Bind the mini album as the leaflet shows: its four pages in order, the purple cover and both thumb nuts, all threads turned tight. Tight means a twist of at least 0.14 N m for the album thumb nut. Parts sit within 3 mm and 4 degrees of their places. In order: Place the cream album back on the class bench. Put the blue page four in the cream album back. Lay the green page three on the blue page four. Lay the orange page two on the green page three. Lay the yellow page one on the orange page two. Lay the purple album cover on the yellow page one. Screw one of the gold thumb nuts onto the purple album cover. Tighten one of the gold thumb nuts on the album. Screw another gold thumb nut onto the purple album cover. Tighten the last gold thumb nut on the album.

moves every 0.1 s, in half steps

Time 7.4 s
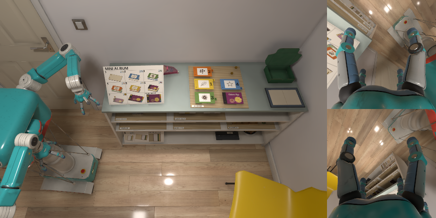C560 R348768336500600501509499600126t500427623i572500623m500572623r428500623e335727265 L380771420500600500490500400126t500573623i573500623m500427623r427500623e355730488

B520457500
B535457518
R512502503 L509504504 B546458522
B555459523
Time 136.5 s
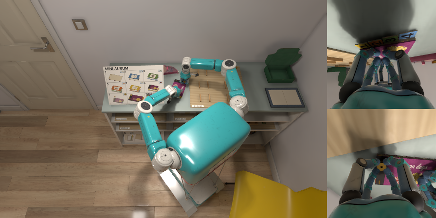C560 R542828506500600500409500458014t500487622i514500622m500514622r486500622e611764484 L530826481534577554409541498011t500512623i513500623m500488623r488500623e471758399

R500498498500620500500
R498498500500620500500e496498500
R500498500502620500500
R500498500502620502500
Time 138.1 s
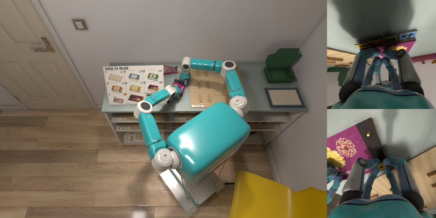C560 R541828506500600500600500505014t500487622i514500622m500514622r486500622e611767484 L530826481534577554409541498012t500513623i513500623m500488623r488500623e471758399

Rt500517490i475499484m500476484r524499484 Lt500495498i492500496m500509496r508500496
Rt500513493i480499489m500481489r519499489 Lt500492496i488500493m500512493r512500493
Ri480499489r519499489 Lt500495498i492500496m500507496r508500496
Rt500510495i485499492m500485492r515499492 Lt500505503i505500503m500494503r495500503
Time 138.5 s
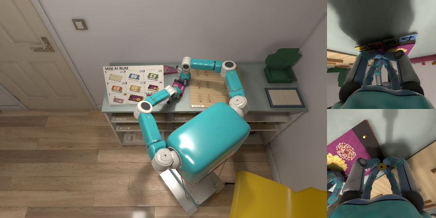C560 R541828506500600500600500500015t500486622i514500622m500514622r486500622e611767484 L529827481533578553409541498001t500508620i507500620m500493620r493500620e471758399

Rt500504498i494500497m500495497r505500497 Lt500505503m500494503
R500496498t500499500i500500499m500501500r499500500 L500500498t500506503
Rt500498500i502500500m500502500r498500500 L500504498t500506503i506500502
R500496500t500497500i503500500m500503500r497500500 Lt500506503i506500502
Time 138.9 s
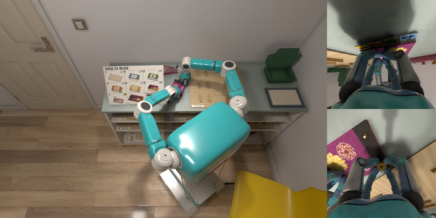C560 R541828506500600500600500500019t500484622i516500623m500517622r484500622e611767484 L529827481534577554409541498008t500509621i509500622m500488623r488500623e471758399

R500494500t500496500i503500500m500503500r496500500 L500506498t500507503i507500502
R500494498500492500500t500490500i511500500m500510500r490500500 Lt500508504i507500503
R502496498500450500500 Li508500503
R502498500500406500500t500493501m500508501r492500501 Lt500509504
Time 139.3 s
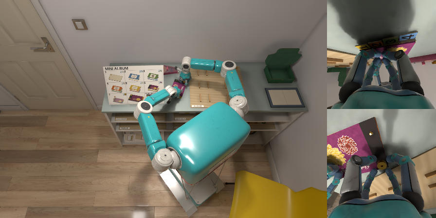C560 R541827506500600500597500526036t500475623i525500623m500525622r476500622e611767484 L529827481534577554409541498009t500510622i510500622m500487623r488500623e471758399

R500498500498386500500t500496501 Lt500509504i508500503
R500498500498382500500e500494500 Li509500504
R500498500498380500500t500499500 Lt500510504
R500498500500378500500 Li509500504
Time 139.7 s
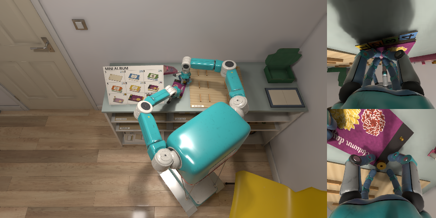C560 R541827506500600500541500591041t500473623i527500623m500527623r473500623e611766484 L530826481534577554409541498010t500511622i511500622m500487623r488500623e471758399

R500500500500378500500 Lt500511504i509500504
R502498500498380498500e500494500 L500508498i510500504
R502498500498380498500
R500498500498380500500 Lt500511504i510500504
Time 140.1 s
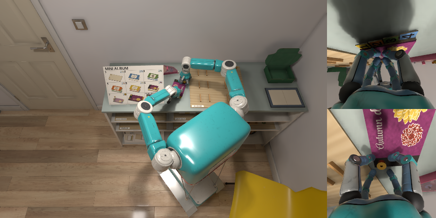C560 R542827506500600500454500589041t500473623i528500623m500527623r473500623e611765484 L530826481534577554409541498011t500512623i512500623m500487623r488500623e471758399

R500498500498380500500 Li510500504
R500498500498378500500e500494500
R500498500500378500500 Lt500510504i510500504
R500498500500380500500 Lt500510504
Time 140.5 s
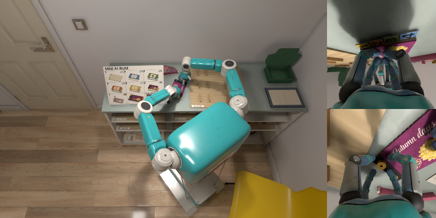C560 R541827506500600500405500530041t500473623i528500623m500527623r473500623e611764484 L530826481534577554409541498012t500513623i512500623m500487623r488500623e471758399

R500498500498380498500
R500498500498380498500e498494500 Lt500510504
R500498500500380500500
R502498500500380500500
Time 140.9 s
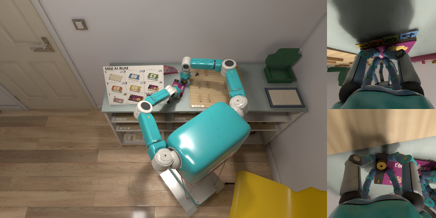C560 R541827506500600500417500444041t500473623i528500623m500527623r473500623e610764484 L530826481534577554409541498012t500513623i513500623m500487623r488500623e471758399

R502498500498380500500
R500498500498380498500
R500498500498380498500e498494500 Lt500509504
R500498500498380500500t500504500i497500500m500496500r504500500
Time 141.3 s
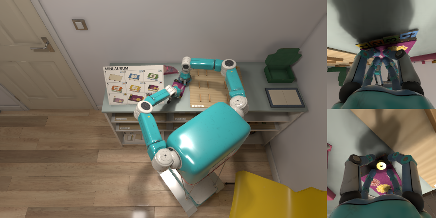C560 R541827506500600500503500400041t500473623i528500623m500527623r473500623e610764484 L530826481534577554409541498012t500513623i513500623m500487623r488500623e471758399

R500498500498380500500t500512500i489500500m500488500r512500500
R500500500500378500500t500512500m500488500r512500500
R500500500500380500500t500512500i489500500m500487500r513500500e502496500
R502498500498388500500t500506500i488500500m500494500r506500500 Lt500508503
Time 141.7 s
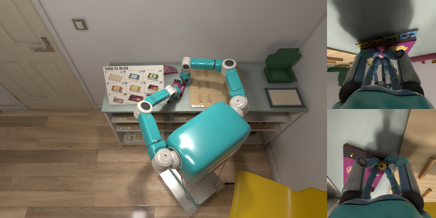C560 R541827506500600500580500440018t500485624i517500623m500516624r484500624e610763484 L530826481534577554409541498012t500513623i513500624m500487623r488500623e471758399

R502500500498430500500t500500499i495500500m500494499r506500499 Li509500503
R500502500500482500500t500506497i495500497m500492496r508500496
R500502500500546500500t500515492i484500489m500480488r520500488
R500502500500596500500t500522488i473500481m500471480r529500480
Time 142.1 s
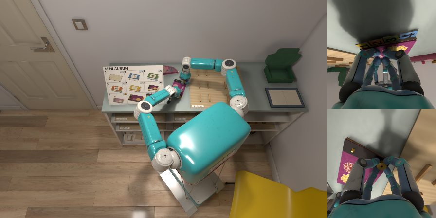C560 R541828506500600500577500436015t500486623i515500623m500514623r486500623e610763484 L530826481534577554409541498012t500513623i513500623m500487623r488500623e471758399

R500500500502616500500t500523486i471500479m500468477r531500478e500498500 Lt500507503
R502500500502618500500
R502498500502620500500
R502498500502620500500m500469478
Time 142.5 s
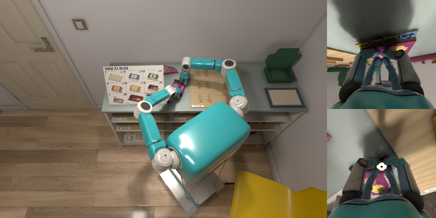C560 R541828506500600500499500400014t500486623i514500622m500514623r487500623e610764484 L530826481534577554409541498012t500513623i513500623m500487623r488500623e471758399

R502498500502620500500e500500500
R500498500500620500500
R500498498500620502500
R500498498502622502500e502500500 Lt500507502i509500502
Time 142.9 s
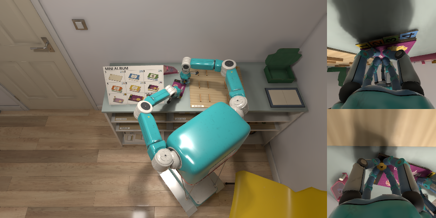C560 R541828506500600500429500430014t500486623i514500622m500514623r487500623e611764484 L530826481534577554409541498012t500513623i513500623m500487623r488500623e471758399

R500498498502620500500
R500498498500620500500 Lt500506502
R500498498500622500500
R500498498502620500500e498500500 Lt500506503
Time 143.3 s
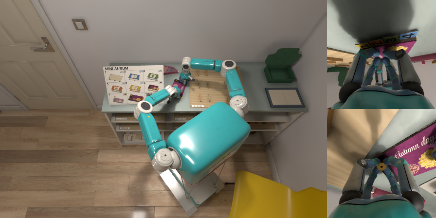C560 R542828506500600500401500513014t500486623i514500622m500514623r487500623e610765484 L530826481534577554409541498012t500513623i513500622m500487623r488500623e471758399

R500498498502620500500 Li508500504
R500498498502620502500
R500498498502622502500
R498498500500620502500e498500500
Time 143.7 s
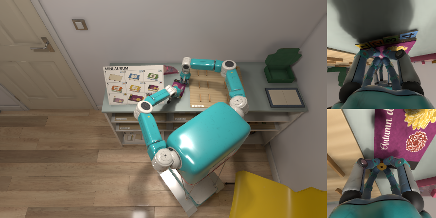C560 R542828506500600500448500585014t500487623i514500622m500514623r487500623e611766484 L530826481534577554409541498011t500513623i513500623m500487623r488500623e471758399

R498498500500620502500
R498498500502620500500
R500498500502620500500
R500498500502620502500 Lt500505503
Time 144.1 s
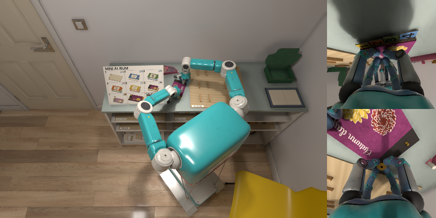C560 R542828506500600500545500590014t500487623i514500622m500514623r487500623e610766484 L530826481534577554409541498011t500513623i513500623m500487623r488500623e471758399

R500498500502620502500e504502500 Li508500504
R500498500502622500500
R500498500502620500500
R500498500502612502500e500502500
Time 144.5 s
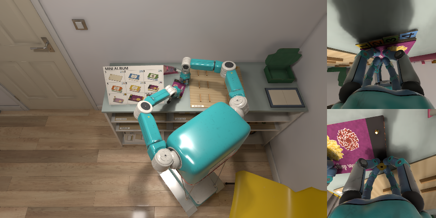C560 R541828506500600500598500521014t500487623i514500622m500514623r487500623e611768484 L529826481534577554409541498011t500512624i513500624m500487623r488500623e471758399

R500498500500572500500
R500498500500526500500 Lt500506502
hold
hold
R500496500t500517490i478500487m500475484r524500485 Lt500505502
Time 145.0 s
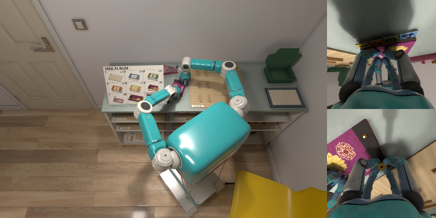C560 R541828506500600500600500500014t500487623i514500622m500514623r487500623e611767484 L530826481534577554409541498011t500513623i512500624m500487623r488500623e471758399

Rt500506497i492500496m500491496r509500496 L500510498i509500503
R500494500t500499500i501500500m500501500r499500500 L500508498
Rt500498500i502500500m500502500r498500500
R502494500t500497500i503500500m500503500r497500500 L500506498
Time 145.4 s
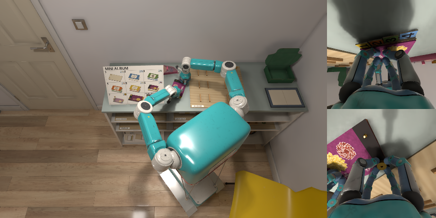C560 R541828506500600500600500500018t500484623i517500623m500516624r485500624e611767484 L529826481534577554409541498011t500513623i513500624m500487623r488500623e471758399

R502494500500492500500t500496499i503500499m500503499r497500499
R502496500500450500500t500488499i512500500m500512499r488500499 Lt500505501
R500498500498406500500t500490500i510500501m500511500r489500500 Li508500502
R500498500498384498500
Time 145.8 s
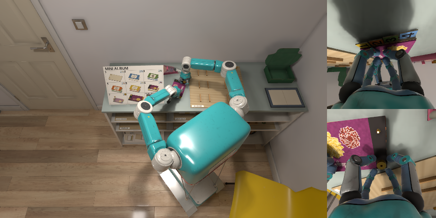C560 R541827506500600500589500545038t500474623i526500623m500526623r475500623e611767484 L529826481534577554409541498013t500514623i513500623m500487623r488500623e471758399

R500498500500380500500m500504500e498492502
R500498500498380500500t500499500i501500500m500501500 L500506496
R502498500498380500500 Lt500503502
R500500498498380500500 Li507500503
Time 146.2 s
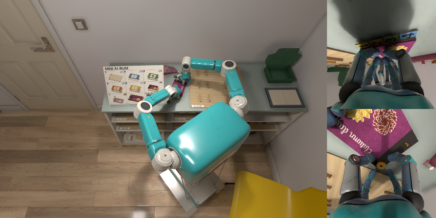C560 R541827506500600500520500598042t500473623i527500623m500528623r473500623e611766484 L529826481534577554409541498013t500514623i514500623m500487623r488500623e471758399

R502498498500380500500
R500498498498380498500e496490500 Lt500502501
R500498500498380498500 Li506500503
R500498500498378500500
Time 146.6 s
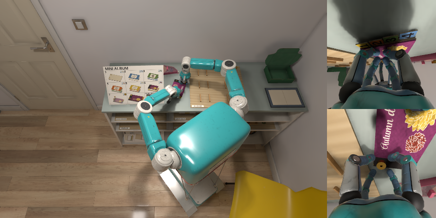C560 R541827506500600500436500576042t500473623i527500623m500528623r473500623e610765484 L529826481534577554409541498012t500514623i514500623m500487623r488500623e471758399

R502498500498380500500
R502498500500380500500
R500498500500380500500 Lt500502501i506500502
R500498500498380500500e500494500 Lt500501501
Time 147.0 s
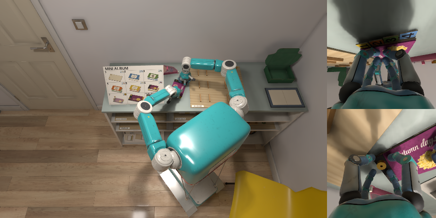C560 R541827506500600500400500496042t500473623i527500623m500528623r473500623e611765484 L529826481534577554409541498012t500513623i513500623m500487623r488500623e471758399

R500498500498380498500
R500498500500380498500 Li505500502
R500498498498380500500
R502498498498380500500e498494502
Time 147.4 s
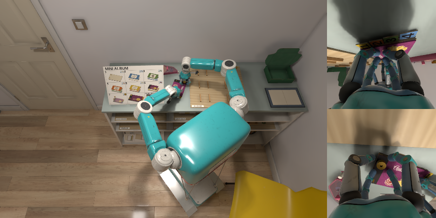C560 R541827506500600500440500420042t500473623i527500623m500528623r473500623e610764484 L529826481534577554409541498012t500513623i513500623m500487623r488500623e471758399

R502498500498380500500
R500498500498380500500
R500498500500380500500t500504500i496500500m500496500r504500500
R500498500500380500500t500512500i488500500m500488500r512500500
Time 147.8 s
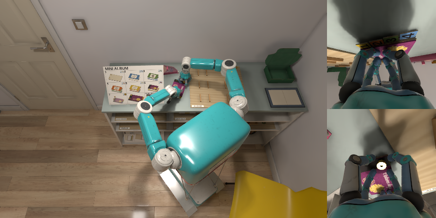C560 R541827506500600500526500403039t500474623i526500623m500526623r474500623e610764484 L529826481534577554409541498011t500513623i513500623m500487623r488500623e471758399

R502498500498380500500i488500500m500488500r512500500e500494500
R502498500498380500500t500512500i487500500m500487500r513500500
R500498500500388500500t500504499i495500498m500495498r505500498 Li505500503
R500500498500430500500t500509496i487500493m500486493r513500493
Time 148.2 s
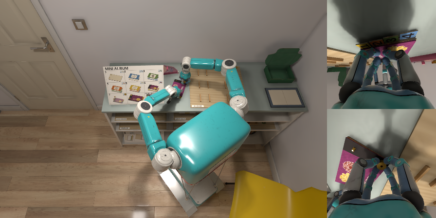C560 R541827506500600500589500454018t500485623i516500623m500516624r484500623e610763484 L529826481534577554409541498011t500513623i513500623m500487623r488500623e471758399

R502502498500482500500t500516490i477500485m500476485r524500485
R502500500500546500500t500521486i470500479m500471479r529500479
R500500500500596500500t500520487i472500480m500472480r528500480 Li505500502
R500500500502616500500e498498500
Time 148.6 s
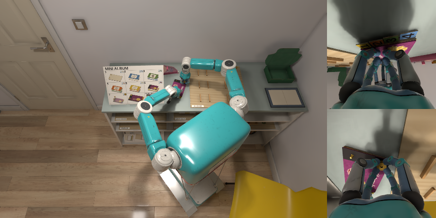C560 R541828506500600500562500421014t500487622i514500622m500514622r486500622e610764484 L529826481534577554409541498011t500512623i512500624m500487623r488500623e471758399

R502498498502620500500i473500481r527500481
R502498500502620500500
R500498500502620500500
R500498500502620502500e500500500 Li506500502
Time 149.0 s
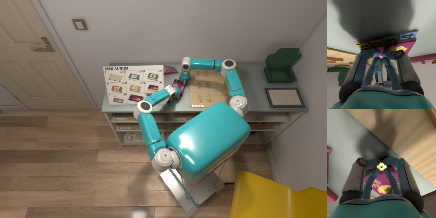C560 R541828506500600500477500403014t500486622i514500622m500514622r486500622e610764484 L529826481534577554409541498011t500512623i512500623m500487623r488500623e471758399

R500498500502620502500
R500498498500622500500
R500498498500622500500
R500498500502620500500e498500500 Lt500503501
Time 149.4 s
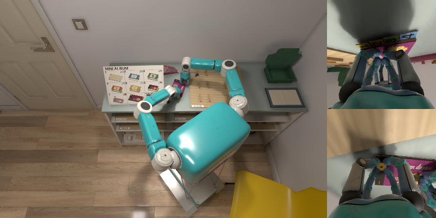C560 R542828506500600500415500448014t500486622i514500622m500514622r486500622e610765484 L529826481534577554409541498011t500512623i512500623m500487623r488500623e471758399

R500498498502620500500
R500498500502620502500
R500498500502622502500 Li507500502
R500498500502622500500e498500500
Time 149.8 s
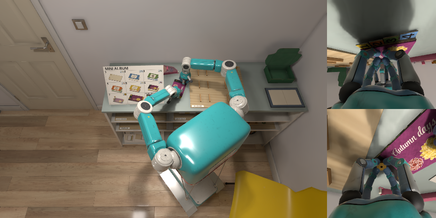C560 R542828506500600500411500545014t500486622i514500622m500514622r486500622e611765484 L529826481533577554409541498011t500512623i512500623m500487623r488500623e471758399

R500498500502620500500
R500498500502620500500
R500498500502620502500
R500498500502622502500e502502500 Lt500504501i507500503
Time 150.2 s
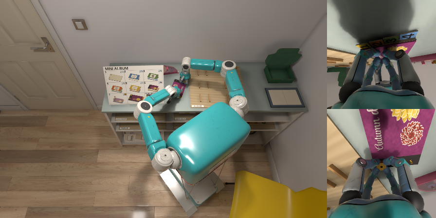C560 R541828506500600500480500598014t500486622i514500622m500514622r486500622e611766484 L529826481533577554409541498011t500512623i512500623m500487623r488500623e471758399

R500498500500620502500
R500498500500620500500
R500498500502620500500
R500498498502620500500e500500500 Lt500503502i508500503
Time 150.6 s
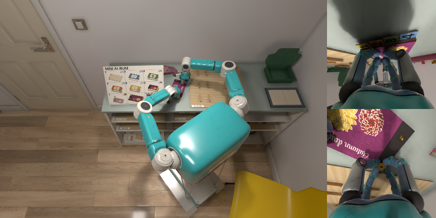C560 R541828506500600500555500584014t500486622i514500622m500514622r486500622e611767484 L529826481534577554409541498011t500513622i512500623m500487623r488500623e471758399

R502498498502620500500
R502498500502620500500
R502498500502612500500
R502498498502572500500 Li508500504
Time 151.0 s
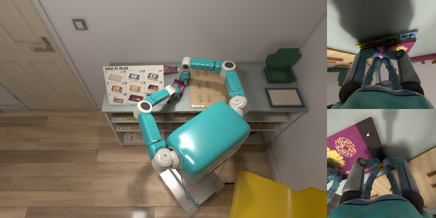C560 R541828506500600500600500505014t500486622i514500622m500514622r486500622e611768484 L529826481534577554409541498011t500512623i512500623m500487623r488500623e471758399

R502498498500526500500
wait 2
R500496500t500511494i485500492m500485492r515500492 Lt500503502
Rt500499500i499500500m500499500r501500500
R500494500t500498500i501500500m500501500r499500500
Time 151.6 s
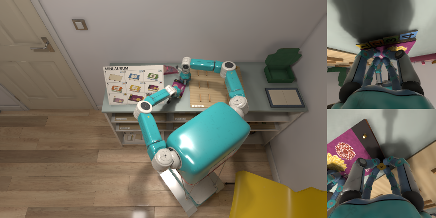C560 R541828506500600500600500500016t500486622i515500622m500515622r486500622e611768484 L529826481534577554409541498011t500512623i512500623m500487623r488500623e471758399

Rt500497500i502500500m500502500r498500500
R500494500t500497499i503500499m500503499r497500499
R500494498500492500500t500492500i508500500m500508500r492500500
R502494498500450500500t500490501i511500500m500511500r489500500e504492500
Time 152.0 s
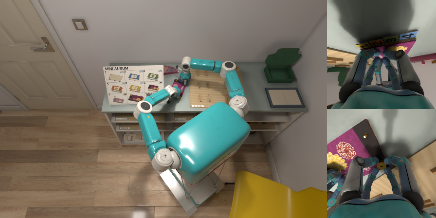C560 R541827506500600500600500503024t500481622i518500622m500518622r482500622e611768484 L529826481534577554409541498011t500512623i513500624m500487623r488500623e471758399

R502498500500406500500i509500501m500509501 Li508500502
R500498502498384500500r494500501
R500500500498380500500
R500498500498380500500t500499500e498490502 Lt500504501
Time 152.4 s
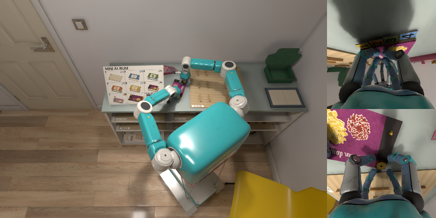C560 R541827506500600500569500572040t500473623i527500623m500527623r473500623e611767484 L529826481534577554409541498011t500512623i513500623m500487623r488500623e471758399

R502498498500380500500i501500500m500501500 Li508500503
R500496500500380500500
R500498500498378498500
R500498498498380498500
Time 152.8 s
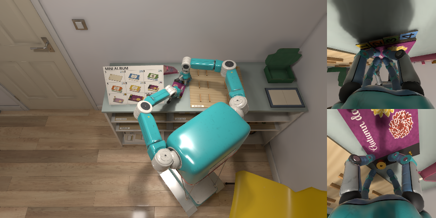C560 R541827506500600500486500599042t500473623i527500623m500528623r472500623e611766484 L529826481534577554409541498011t500513623i513500623m500487623r488500623e471758399

R500498498498380500500
R502498500498380500500e502492500
R502498500498380500500
R500496500498380500500
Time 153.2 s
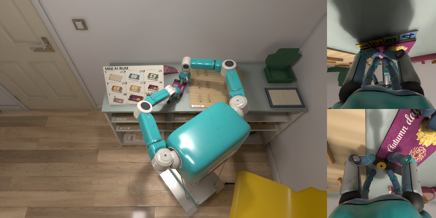C560 R541827506500600500420500560042t500473623i527500623m500528623r472500623e611765484 L529826481534577554409541498011t500513623i513500623m500487623r488500623e471758399

R502498500500378498500
R500498498500378500500
R500498498498380500500e500496500
R502498500498380498500
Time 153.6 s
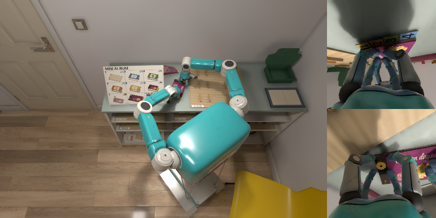C560 R541827505500600500403500475042t500473623i527500623m500528623r472500623e611765484 L529826481534577554409541498011t500513623i513500623m500487623r488500623e471758399

R500498500500380498500
R500498498498380500500
R500498500498380500500e502492500
R502498500498380500500 Li508500504
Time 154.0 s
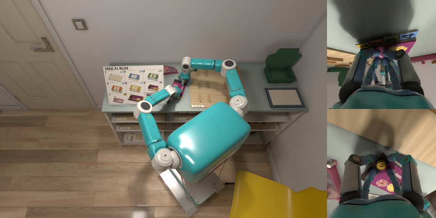C560 R541828506500600500471500404042t500473623i527500623m500528623r472500623e610764484 L529826481534577554409541498011t500513623i513500623m500487623r488500623e471758399

R500496500498380500500t500504500i496500500m500496500r505500500
R502498500500380500500t500512500i489500500m500488500r513500500
R500498500500380500500i489500500
R500498498498380500500t500512500i488500500m500488500r513500500 Lt500503502i508500503
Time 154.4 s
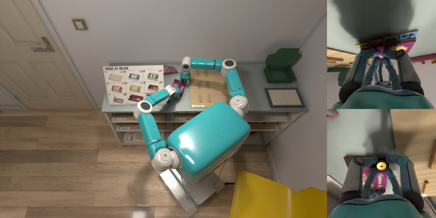C560 R541827506500600500547500412030t500479623i522500623m500522623r478500624e610764484 L529826481534577554409541498012t500513623i513500624m500487623r488500623e471758398

R500498498498388500500t500506500i489500500m500491500r507500499e502496500
R502500500500428500500t500503500i495500500r506500499
R502502500500482500500t500506497i492500496m500491495r510500495 Lt500502501
R502504500500546500500t500516490i478500485m500477485r523500485
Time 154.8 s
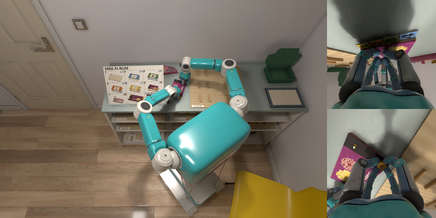C560 R541827506500600500590500456017t500485624i515500624m500515625r485500624e610763484 L529826481533577554409541498012t500513623i513500624m500487623r488500623e471758399

R502504500500596500500t500524483i468500474m500467473r534500473
R502502500502618500500t500525482i466500472m500466472r535500471e500502500
R502500500502622500500t500524483i467500474r534500472
R502498498500620500500
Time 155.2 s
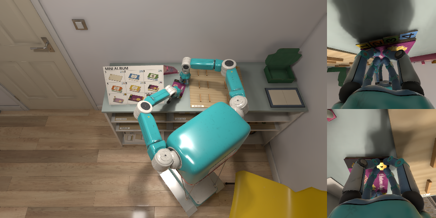C560 R541828506500600500532500405014t500487622i514500622m500514623r487500623e611764484 L529826481534577554409541498011t500513623i513500624m500487623r488500623e471758399

R502498498500620500500r534500473e498500500 Li508500502
R500498498502622500500m500467474
R500498498502620500500
R500498498502620502500
